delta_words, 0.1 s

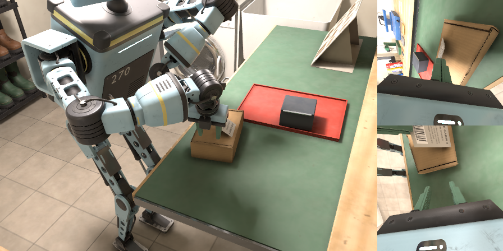R 30 677 882, 4 96 28, 96 4 -29, 45. L 30 694 1036, 76 62 -21, -59 78 17, 0. Base. Camera 1662, -3 59 81, 100 5 0

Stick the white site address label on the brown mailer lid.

R right 26 down 13 away 38 tipnear 3 ccw 1 tipleft 4 close 19 L left 9 down 19 away 3 tipright 1 B500500500
